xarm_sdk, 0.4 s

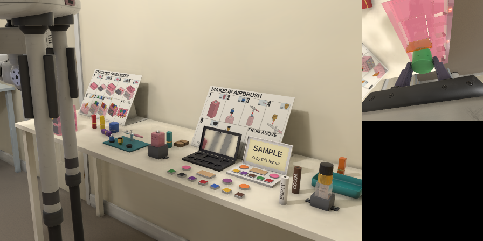R 754 46 984, 22 22 -95, -73 68 -1, 49. Base. Camera -1147 -452 1364, 96 -8 -27, -8 -100 1
arm.set_servo_cartesian([753.9, 45.8, 984.0, -179.3, 18.1, -132.8])
arm.set_gripper_position(379)
base.move(0.0, 0.0, 0.0)

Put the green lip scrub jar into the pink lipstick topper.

arm.set_servo_cartesian([754.1, 45.6, 962.4, -179.2, 18.0, -132.8])
arm.set_gripper_position(302)
base.move(0.0, -0.1, 0.0)
